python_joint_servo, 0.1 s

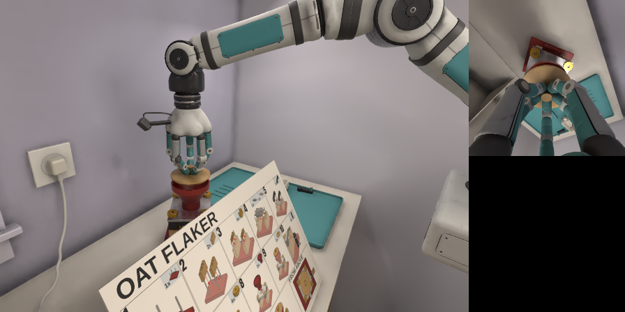R joints -32 47 61 0 73 107, 640 356 1000, -1 -1 -100, 25 -97 1, 16, tips 0 -16 146, 15 -5 146, 9 13 147, -10 14 146, -16 -5 146. Torso joints 661. Base. Camera 166 722 1259, 62 -70 -36, -73 -68 4
arm.servo_j([-0.551, 0.817, 1.066, -0.006, 1.270, 1.868])
arm.gripper.move(0.016)
arm.move_thumb(0.000, -0.016, 0.146)
arm.move_index(0.015, -0.005, 0.146)
arm.move_middle(0.009, 0.013, 0.147)
arm.move_ring(-0.010, 0.014, 0.146)
arm.move_little(-0.016, -0.005, 0.146)
torso.move(0.661)
base.move(0.000, 0.000, 0.000)

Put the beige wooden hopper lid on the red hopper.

arm.servo_j([-0.550, 0.814, 1.081, -0.002, 1.251, 1.865])
arm.gripper.move(0.002)
arm.move_thumb(0.000, -0.010, 0.144)
arm.move_index(0.008, -0.003, 0.143)
arm.move_middle(0.004, 0.005, 0.142)
arm.move_ring(-0.005, 0.007, 0.142)
arm.move_little(-0.009, -0.002, 0.142)
